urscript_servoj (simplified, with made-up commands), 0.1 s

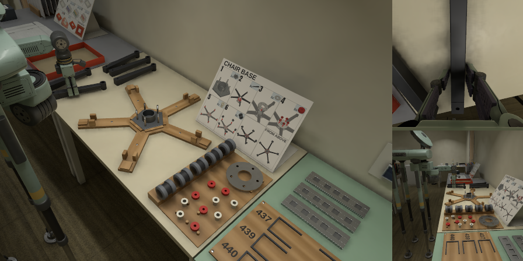R joints -115 96 80 129 79 94 3, 464 276 30, 0 0 -100, -32 -95 0, 36. Torso joints 532. Base. Camera 40 -957 828, 55 51 -66, 72 -70 6
servoj([-1.9985, 1.6841, 1.3961, 2.2577, 1.3738, 1.6350, 0.0457])
rq_move(178)
set_torso([0.532])
set_base([0.000, 0.000, 0.0000])

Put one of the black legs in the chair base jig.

servoj([-1.9996, 1.6803, 1.4046, 2.2609, 1.3828, 1.6298, 0.0446])
